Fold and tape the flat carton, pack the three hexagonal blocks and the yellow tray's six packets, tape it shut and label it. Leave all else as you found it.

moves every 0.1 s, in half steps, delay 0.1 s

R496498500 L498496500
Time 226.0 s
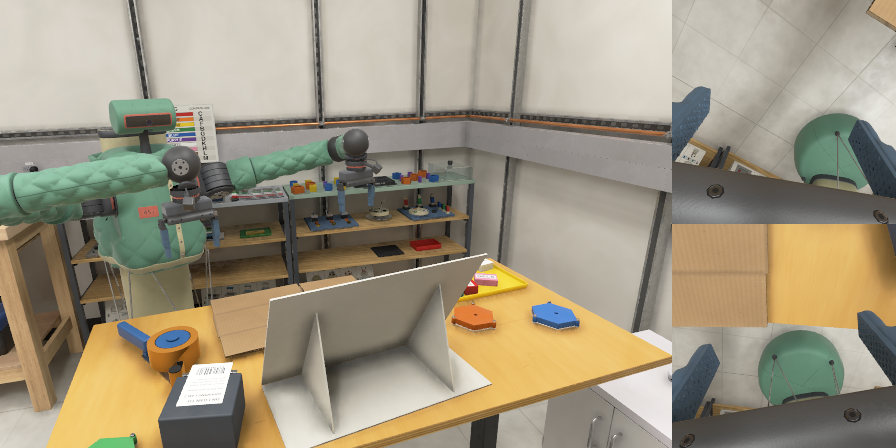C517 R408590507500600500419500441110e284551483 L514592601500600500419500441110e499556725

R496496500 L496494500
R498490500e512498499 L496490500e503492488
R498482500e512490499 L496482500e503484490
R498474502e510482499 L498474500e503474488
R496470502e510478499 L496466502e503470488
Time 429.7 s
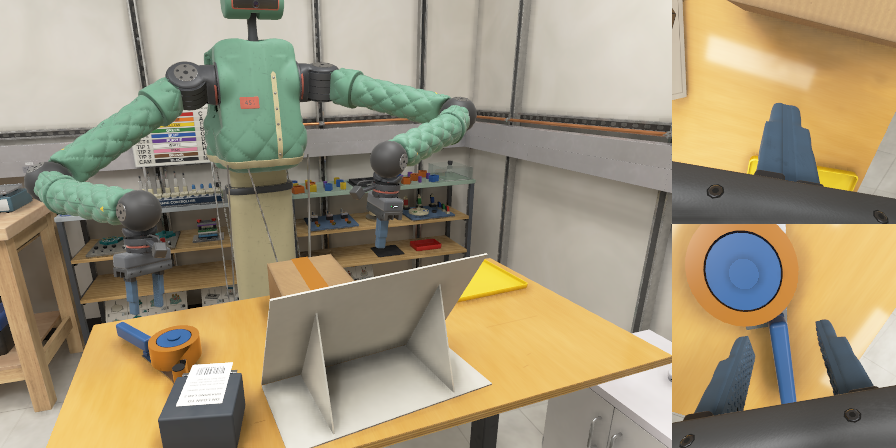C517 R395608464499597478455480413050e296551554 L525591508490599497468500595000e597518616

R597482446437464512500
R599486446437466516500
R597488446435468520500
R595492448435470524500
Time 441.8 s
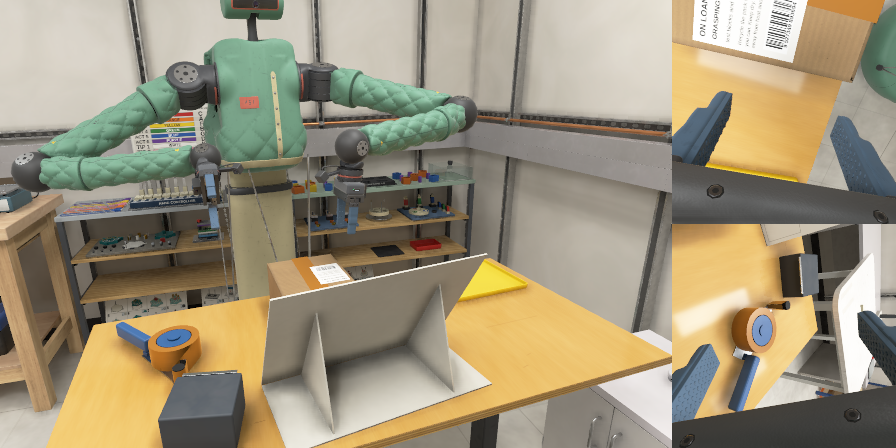C517 R419570521527553420517415450110e279545566 L506584530490599496468501595079e600517622

L583452547e539466570
L556468530
hold
hold
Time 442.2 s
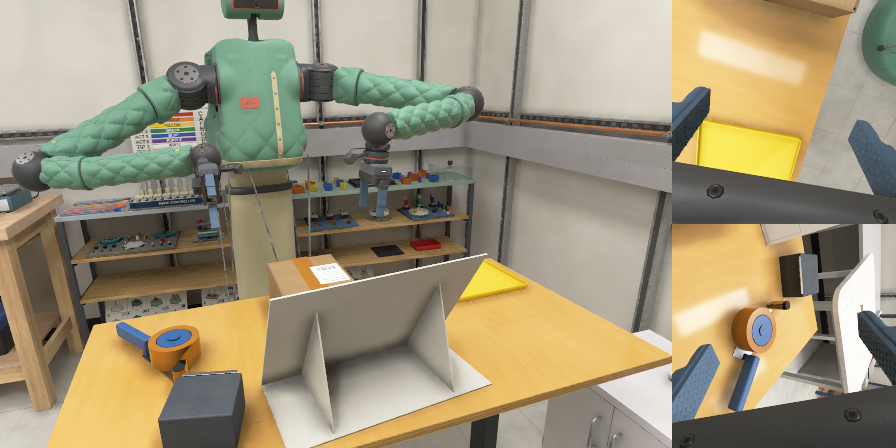C517 R419570521527553420517415450110e279545566 L523576539490599496469501595110e609510637

hold
L498498502
hold
L498496504
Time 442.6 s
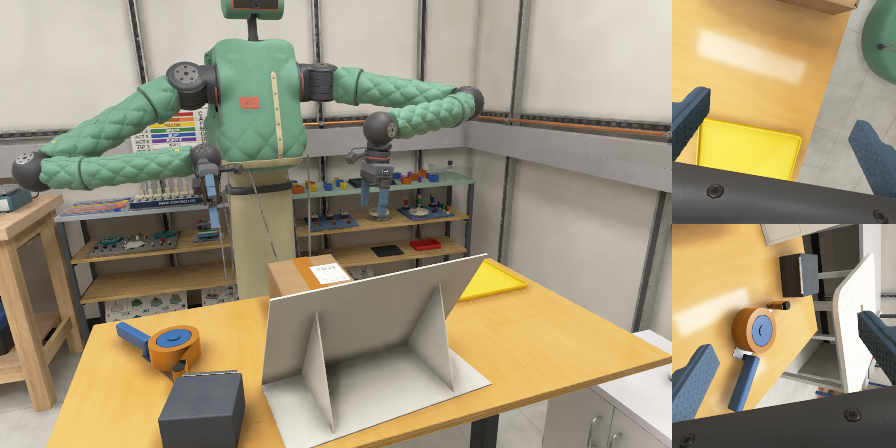C517 R419570520527553420517415449110e279546566 L523576538490599497468500595110e609510637

hold
R500498502 L498498502
hold
hold
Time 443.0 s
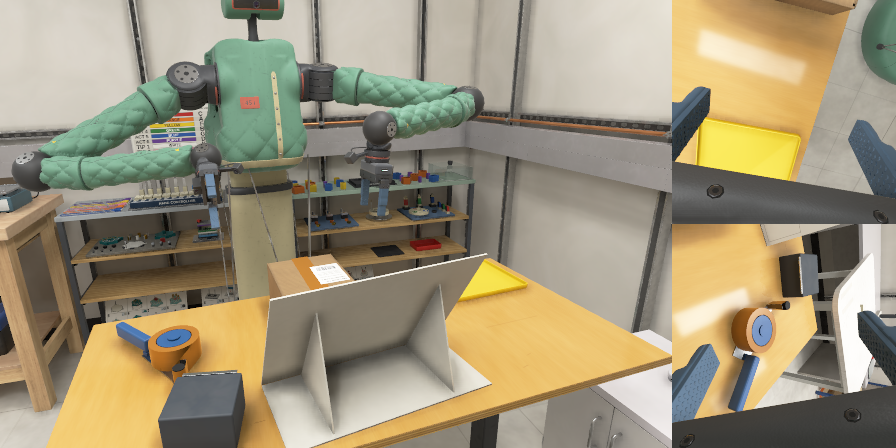C517 R419570521527553420517415450110e279546566 L522576539490599497468500595110e609510637

hold
hold
hold
hold
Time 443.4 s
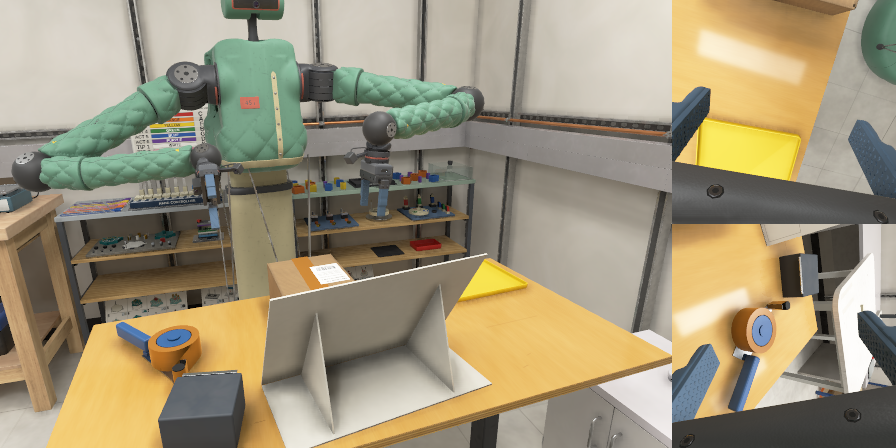C517 R419570521527553420517415450110e279546566 L522576539490599497469500595110e609510637

hold
hold
hold
hold
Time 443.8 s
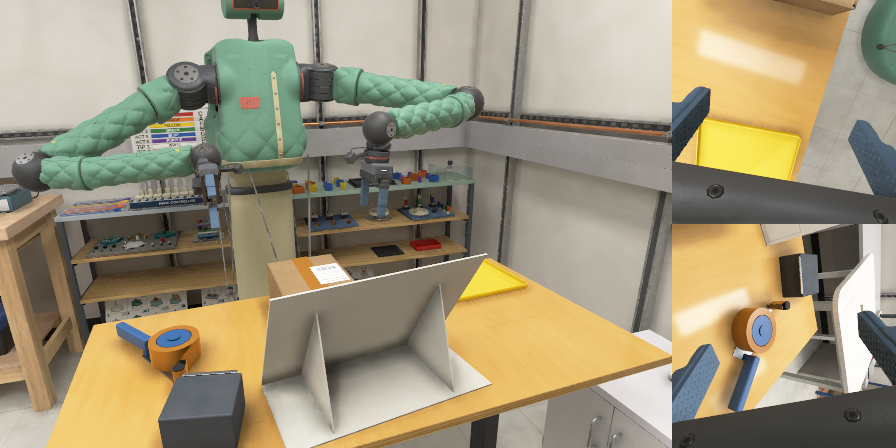C517 R419570521527553420517415450110e279546566 L522576539490599497469500595110e609510637

done
